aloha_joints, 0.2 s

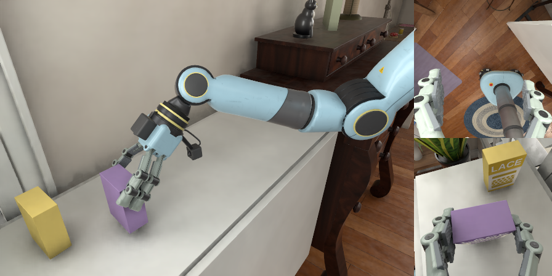R joints 29 9 76 32 -66 -33, 669 -226 962, 62 36 -69, 49 -87 -1, 77. L joints 53 0 62 0 -115 0, 615 241 1043, 0 0 -100, 0 -100 0, 104. Torso joints 549. Camera 539 194 1304, -6 -86 -50, -100 8 -1
[0.929, 0.000, 1.083, 0.000, -2.002, 0.000, 1.00, 0.508, 0.150, 1.335, 0.565, -1.149, -0.576, 0.74, 0.549]

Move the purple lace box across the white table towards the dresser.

[0.928, 0.000, 1.085, 0.000, -2.003, -0.001, 1.00, 0.418, 0.183, 1.505, 0.482, -1.167, -0.386, 0.65, 0.549]
